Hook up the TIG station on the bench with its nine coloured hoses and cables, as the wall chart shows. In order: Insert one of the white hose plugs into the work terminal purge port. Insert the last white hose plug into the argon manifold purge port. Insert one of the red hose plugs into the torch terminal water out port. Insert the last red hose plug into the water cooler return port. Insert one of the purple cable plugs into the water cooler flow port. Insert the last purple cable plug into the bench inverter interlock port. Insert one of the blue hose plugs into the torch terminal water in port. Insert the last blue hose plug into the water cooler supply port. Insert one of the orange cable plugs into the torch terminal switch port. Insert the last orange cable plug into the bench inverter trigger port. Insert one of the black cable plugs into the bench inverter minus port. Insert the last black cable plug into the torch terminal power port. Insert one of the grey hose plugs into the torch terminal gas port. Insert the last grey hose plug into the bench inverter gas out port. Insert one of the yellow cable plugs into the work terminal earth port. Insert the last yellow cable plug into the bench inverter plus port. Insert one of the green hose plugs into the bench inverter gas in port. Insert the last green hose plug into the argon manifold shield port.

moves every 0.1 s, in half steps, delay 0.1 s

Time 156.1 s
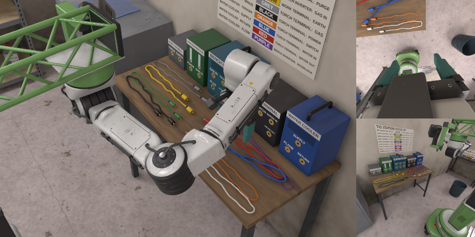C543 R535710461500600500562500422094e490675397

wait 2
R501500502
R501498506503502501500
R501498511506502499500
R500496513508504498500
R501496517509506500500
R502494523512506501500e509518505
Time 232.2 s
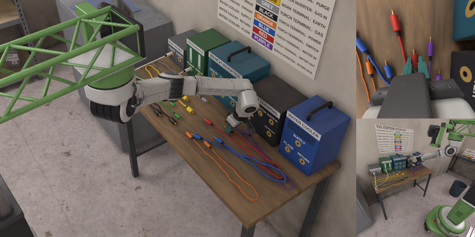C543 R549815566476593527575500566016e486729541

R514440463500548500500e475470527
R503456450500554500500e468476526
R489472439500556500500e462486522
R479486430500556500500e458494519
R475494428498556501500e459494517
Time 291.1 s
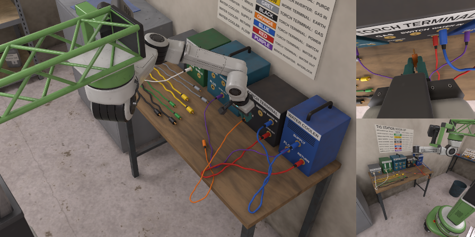C543 R566785554529593521558500419013e472700557

R525504511
R509500505
hold
hold
hold
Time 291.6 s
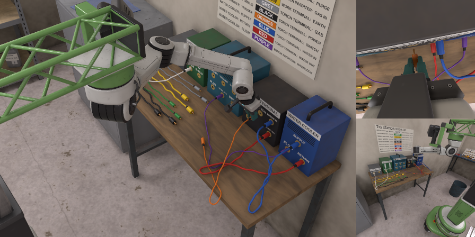C543 R571785556530593520556500417013e477702555

hold
hold
R498500501
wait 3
R503500503
R509500505e510494498
R512500508499502498500
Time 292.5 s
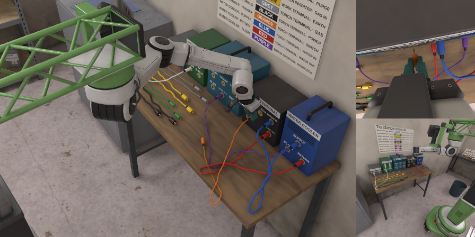C543 R571785556530593520556500417013e477702555

R513498509
R513498509
R515500509
R518500511
R518500511502500499500
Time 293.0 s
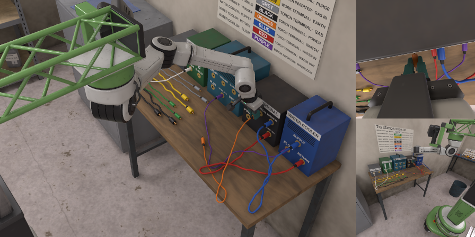C543 R574785558530593519555499416013e479702554

R516500510
hold
hold
R501500502
R497500497
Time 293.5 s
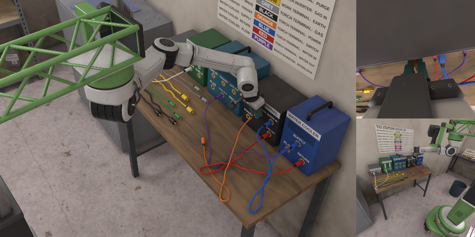C543 R576785559529594519555500417013e481703554

R495500498
hold
hold
R500498500500500500500
hold
hold
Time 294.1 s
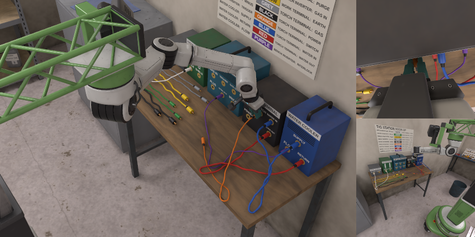C543 R576786559531593520555500416013e480703554

hold
R499498498500500500515
R499498498500500500508
hold
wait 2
R498500501
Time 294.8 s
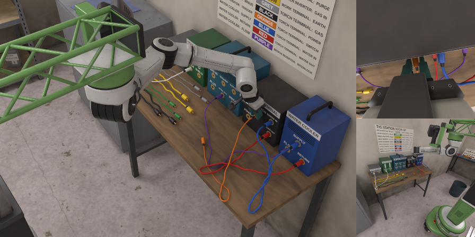C543 R576785559531593520555500416021e480703554

R495494498
R482476489
R463462477500494500500
R438464465500484500500e458462519
R421474457500476500500
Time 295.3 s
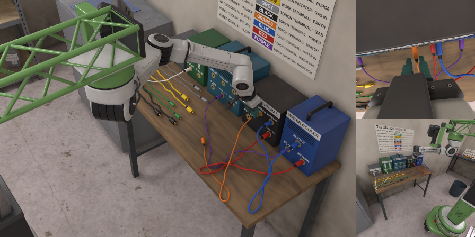C543 R570780556530593521557499418021e476700556

R410488453500468500500
R407498457501464502500
R406500464501464502500e456492509
R404500478498462501500e446506507
R401500495498462501500e427528505
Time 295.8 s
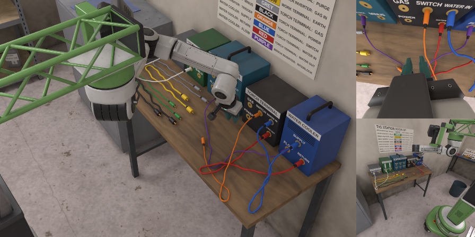C543 R549778546524593528577500436021e463695560

R403504510499462503500e422532503
R411510521501462502500e432518501
R422524527501464502500
R442544522498464501500
R460564514498464501500
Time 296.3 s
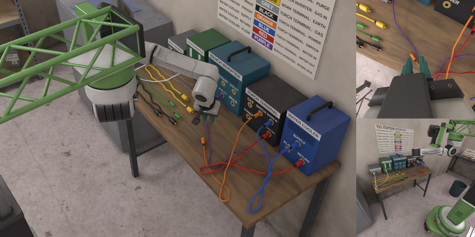C543 R525780549513593534594500466021e445700560

R479580507501464502500e508558488
R490580502501468502500e520556486
R497564499500476500500e518546487
R497540499500486500500
R500518500500494500500
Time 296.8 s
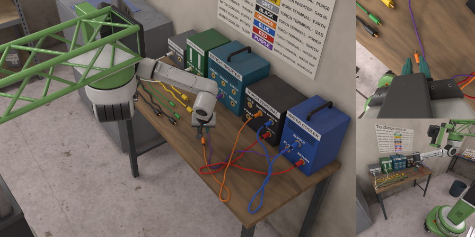C543 R519799551502593536600500495021e445714557

hold
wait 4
R502498499
hold
hold
hold
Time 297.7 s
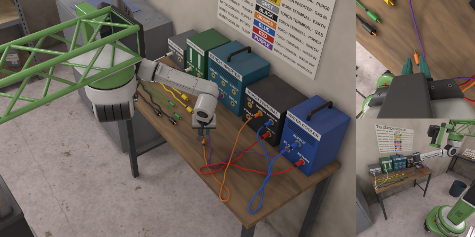C543 R519801551501593536600500497021e446716556

R500526496500494500500
R498552492500488500500
R498554492500490500500
R498540496500494500500
R499532498e506514493
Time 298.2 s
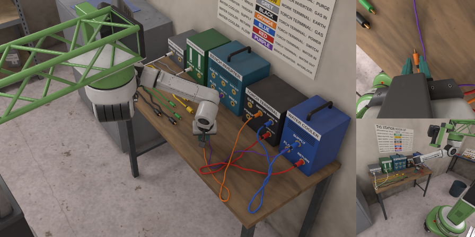C543 R519809550499593536600500503021e447722554

R500526500
R500514500
hold
hold
R500500500500500500479
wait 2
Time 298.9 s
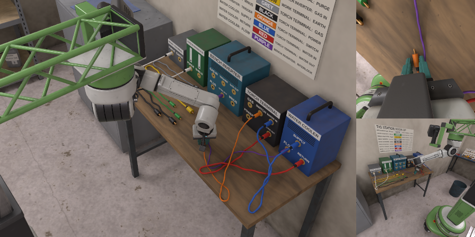C543 R519815549498593536600500504021e448725553

hold
hold
hold
hold
hold
R500468504500506500500
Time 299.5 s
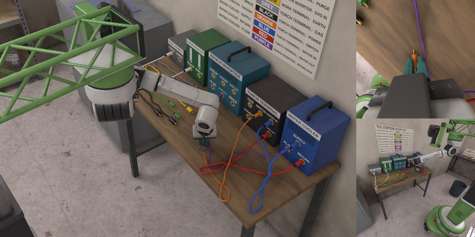C543 R519815550498593536600500504013e448725553

R501436513500512500500
R504410531500528500500e476426529
R507400548500544500500e466406531
R507404563500552500500e459402526
R508420574500554500500
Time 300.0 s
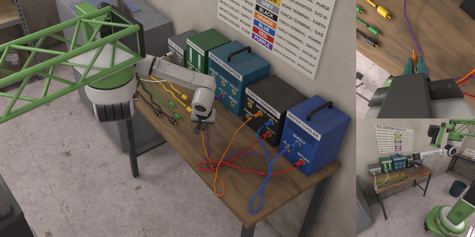C543 R520795557507593535598500479013e443711558

R512442587500556500500e449454504
R510462599499556498500e452484496
R510482608499554498500e467498495
R511494614502552499500e486502498
R516500611502548499500e506512499
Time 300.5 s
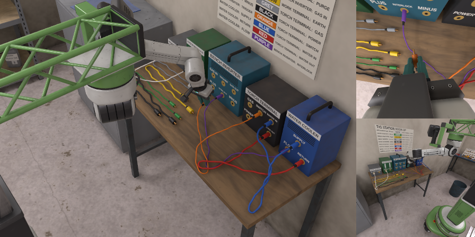C543 R522784579522594528579500439013e432700559

R526502605501542497500e529524500
R539504584500530500500
R548506561502516499500
R548506542502506499500
R542506529
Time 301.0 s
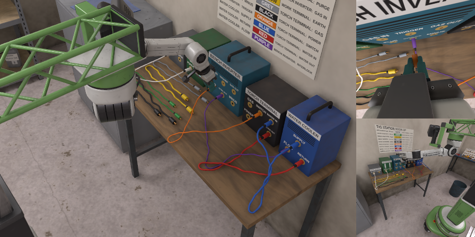C543 R530785604530593520556500417013e441705559

R528504513
R512502503
hold
hold
hold
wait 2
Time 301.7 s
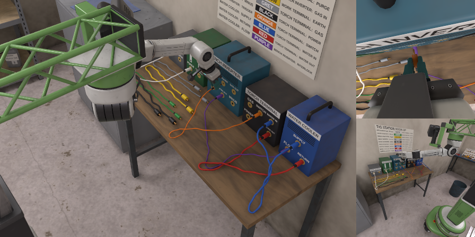C543 R536786608530593520555500417013e449707559

R500500500
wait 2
R503500503
R509500505
R511498506
R512498508
R513498509
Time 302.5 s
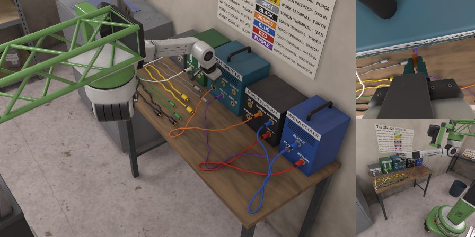C543 R538786609530593520555500417013e451708559

R516500510
R518500511
R518500511500500500500
hold
R510500507502500499500
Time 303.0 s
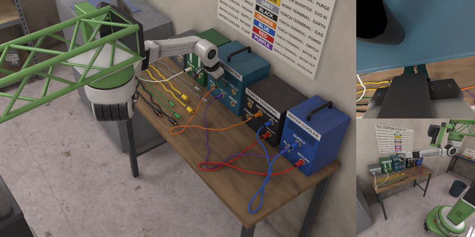C543 R541786611529594519555500417013e456709558

hold
hold
R503500501
R497500497
hold
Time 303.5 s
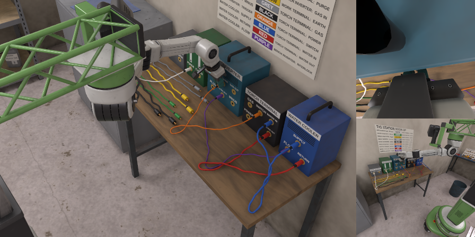C543 R541786611529594519555500417013e456708558

Re496494502
hold
hold
hold
R497500497500500500514
R497500497500500500509
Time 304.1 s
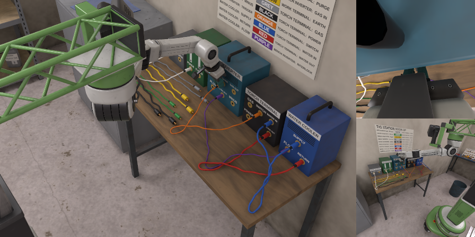C543 R541786611530593520555500417013e455708559

hold
hold
hold
hold
R492484493
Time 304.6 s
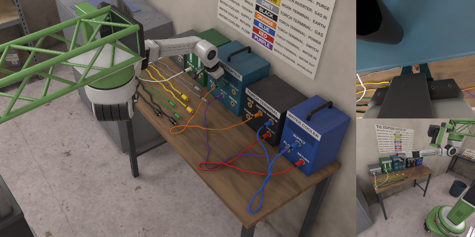C543 R541786611530593520555500417022e455708559

R479460483500502500500
R461432478500512500506
R447408476500528500500e420448508
R435398473498540501500e407464499
R421402473498550501500e403486490
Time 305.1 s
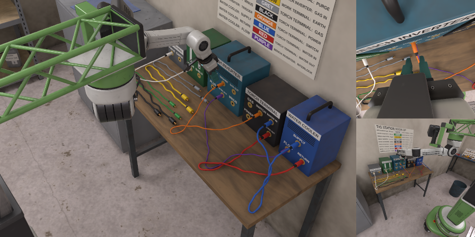C543 R532770606532593517544501410022e443700560

R405424476498554501500e400512480
R387450480500556500500
R375474483500554500500
R370490485497554499500
R372502484497554499500e421514464
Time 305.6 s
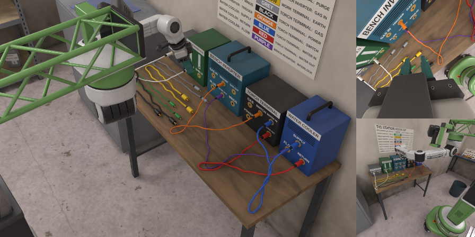C543 R507756601536593502502501400028e417701555

R372514486498554501500e430510464
R390538485500554500500e451520470
R417572488500554500500e480536481
R446602492498554501500e509548491
R466622494498552501500e529552500
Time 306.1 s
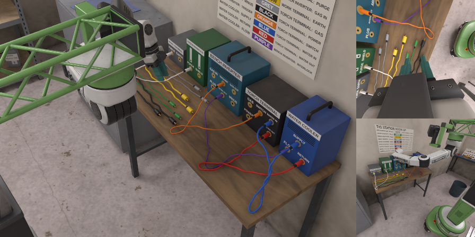C543 R477764597532593484455501411028e402706547

R478626495500550500500e539552504
R482622495503548501500e546550505
R483606497503542501500e543542502
R487580495501532502500
R490546498501518502500
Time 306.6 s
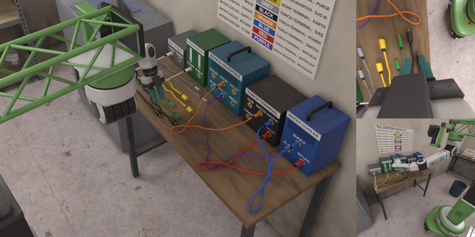C543 R470797596521593471419500441028e412720547

R497518499500508500500
hold
hold
hold
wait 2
R499498503
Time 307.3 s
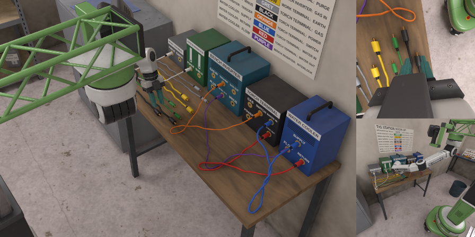C543 R470801596519593469416500446028e415722548

hold
hold
hold
R496520502500500500503
R491542504
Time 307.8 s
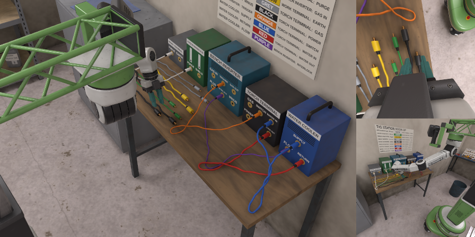C543 R469801596519593469416500446028e415722548

R491548504
R491540504502500499500
R494532501503500501503
R497528497501500502503
R497522499500500500503
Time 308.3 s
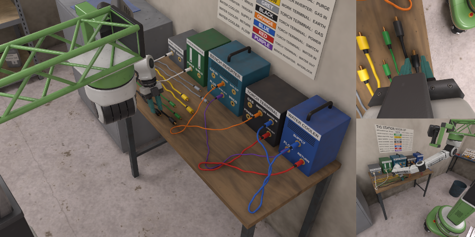C543 R467812597519593470416500446028e419727547

R496516500502498499503
R497512499502498499496
R497512499501500502469
hold
hold
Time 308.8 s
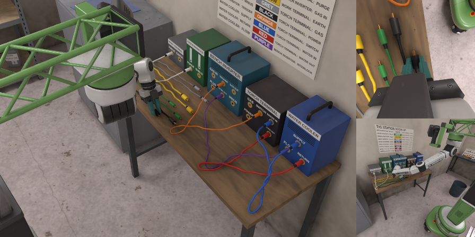C543 R466815597519593470416500446021e420729546

hold
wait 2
R488494479e465494490
R477484460
R482458460500496500500
R502432475499488498500
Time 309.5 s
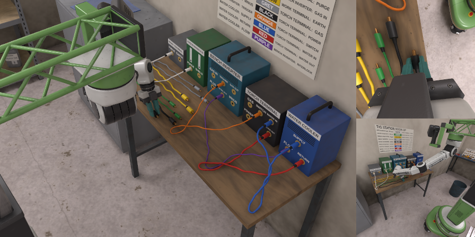C543 R464814593519594471416500446020e414728544

R531414486498472501500
R558406491498456501500e471466500
R576414493500448500500e485470505
R584430492499446498500e497480508
R597454490499446498500e515492513
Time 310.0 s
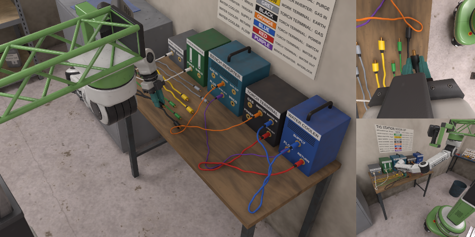C543 R474793589526594478435500424020e404721543

R608472490499446498500e531498519
R614486489500446500500
R618494488500444500500
R619500487500444500500
R618500489500446500500
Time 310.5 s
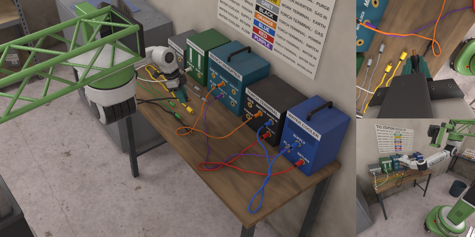C543 R499786586534594491474500403020e413720547

R617504490500446500500e581494528
R609512494500446500500
R593532501500444500500
R576554511500446500500
R558570521502452499500
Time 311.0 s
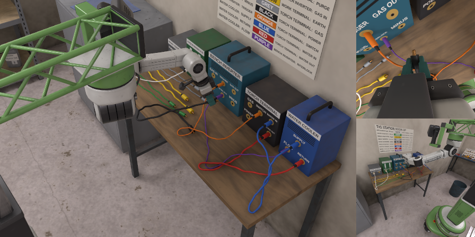C543 R532790584533594510529500404020e435721554

R549570530502460499500
R541550532500476500500
R535524528500490500500e556502496
R520506519502496499500e531494501
hold
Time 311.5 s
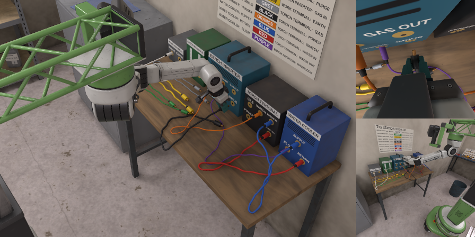C543 R545804590529594519554500416020e453727552

hold
hold
R506498504
R510496508
R513496509
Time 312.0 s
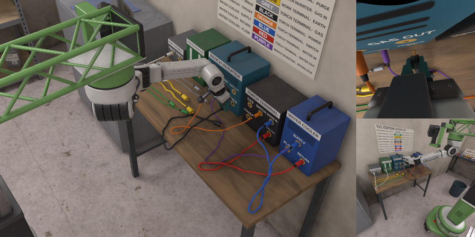C543 R547804592529593520555500417020e455726552

R513496509
R513498509
R516498510
R517498512
R518496511
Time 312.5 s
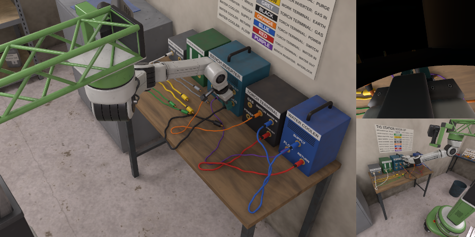C543 R550804595529594519555500417020e460726551

hold
R511496506
hold
hold
R506496504
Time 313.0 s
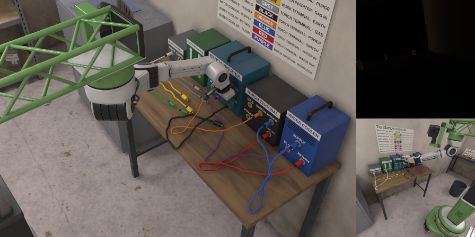C543 R552804596528594519555500417020e463726551

R503496503
R499496498
R497496497
hold
hold
R500498500
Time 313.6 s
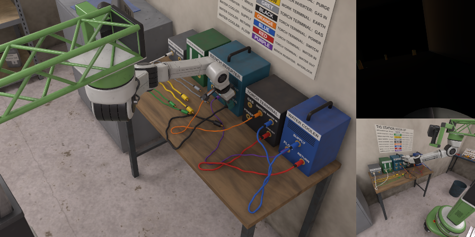C543 R552804596529594520555500417020e462726551

hold
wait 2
R499498498500500500514
R499498498500500500508
hold
hold
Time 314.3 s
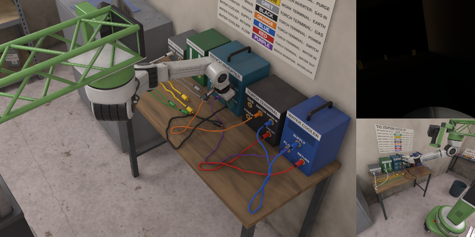C543 R552804596529594520555500417020e462726551

hold
hold
R498498501
R487482491500504500500
R474462477500512500500
R471464467500528500500
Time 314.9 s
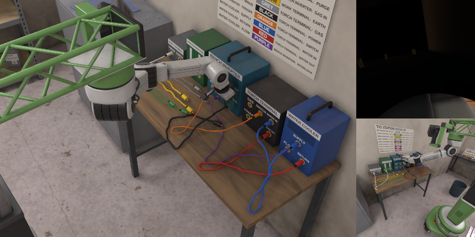C543 R551803595530594519554500416028e460726552

R479482464500546500500
R485496463500556500500
R486502465500558500500e479506498
R489506467498556501500e488504497
R490506469500556500500e494508496
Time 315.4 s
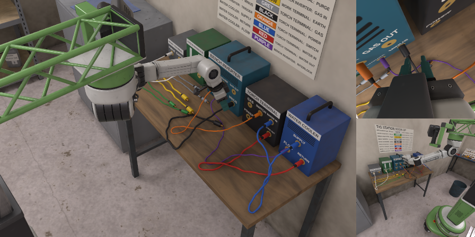C543 R545798586535593507517501401028e449726552

R489508467499558498500e498510496
R488508468500558500500
R488508470500556500500
R490508469498554501500
R490506474498544501500
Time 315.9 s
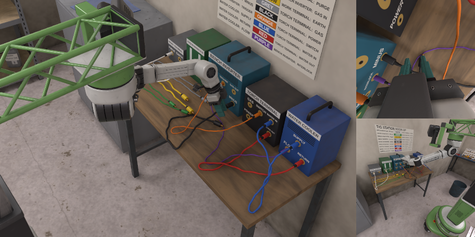C543 R542800578534593488466501406028e449728551

R493504481500532500500
R496500491500516500500
R498500496500506500500
hold
hold
